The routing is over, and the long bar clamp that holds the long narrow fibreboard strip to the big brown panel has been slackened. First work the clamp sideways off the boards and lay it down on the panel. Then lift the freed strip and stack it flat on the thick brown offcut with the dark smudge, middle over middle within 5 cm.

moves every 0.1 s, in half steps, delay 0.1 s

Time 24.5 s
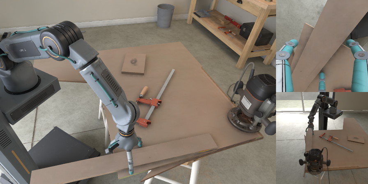C542 R495692361502600493475508597141t500422647i568539647m432539646e443576393

hold
hold
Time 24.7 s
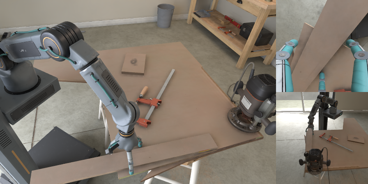C542 R495693361502600493475508597140t500423647i567539647m432539646e443576393

R498498502t500504500i498499500m502499500
Rt500515504
Rt500526505
Rt500526504
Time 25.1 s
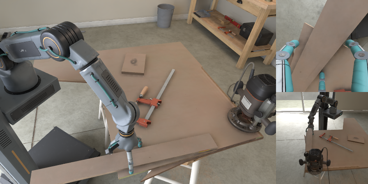C542 R495693361502600493475508597129t500436650i566538647m434538647e443576393

Rt500527501
Rt500530497
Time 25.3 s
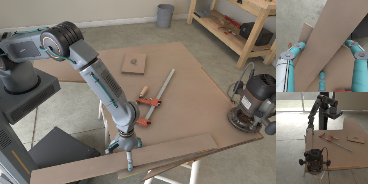C542 R495693360502600492475508597121t500448652i566539647m434538646e443576393

Rt500531494
Rt500532492i501495501m500497501
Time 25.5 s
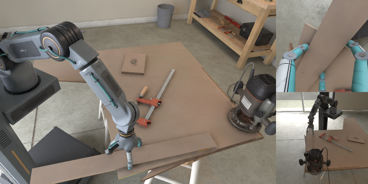C542 R495693360502600492475508597120t500455651i566544645m434543646e443576393

Rt500531491i501488502m500490502
Rt500531490i499484503m501484503
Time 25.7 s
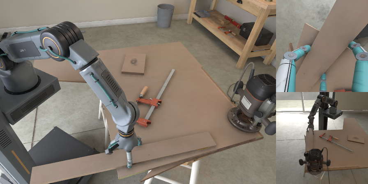C542 R495693360502600492475508597120t500458651i567546645m434546645e443576393

Rt500531489i495481504m504482504
Ri491479504m507480504
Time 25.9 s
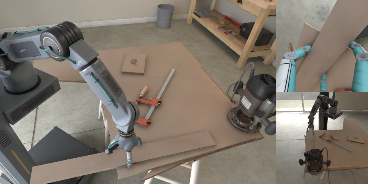C542 R495693361502600493475507597119t500458650i566546645m434545645e443576393

Ri490478505m510478505
hold
R500496500
R500494500
R500486502
R500476502
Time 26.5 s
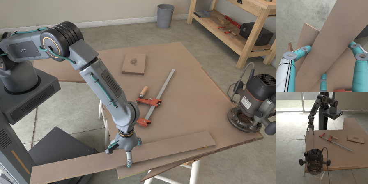C542 R495692361502600493475507597118t500457650i566545646m434545646e443576393

R500462510
R500452522498498500500
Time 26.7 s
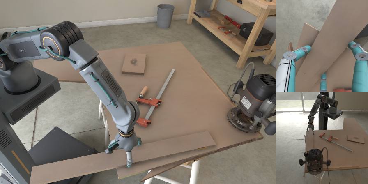C542 R495690361502600493475507597118t500457650i566545646m435545646e442574393

R498442544500496500500
R497440569500494500500
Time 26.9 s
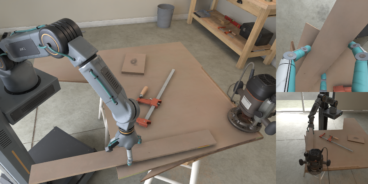C542 R495687363502600492474508596118t500457650i566545646m435544646e442571395

R497444593500492500500
R497452613500488500500
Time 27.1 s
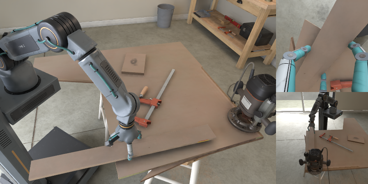C542 R495682370502600492473508596118t500457650i566545646m435544646e441566399

R499460628500486500500
R497466636500486498500
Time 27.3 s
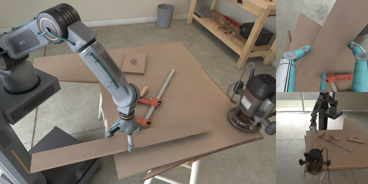C542 R495679379502600492469508595118t500457650i566545646m435544646e441562405

R497472640500486498500
R497476640500486500500
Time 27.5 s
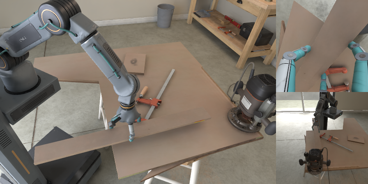C542 R495678388502600492466508594118t500457650i566545646m435544646e440558412

R497482640502486500500
R496486642502486500500
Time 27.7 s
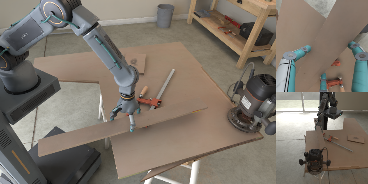C542 R495676399503600492463508592118t500457650i566545646m435544646e440556419

R496490642502486500500
R496492642500486500500
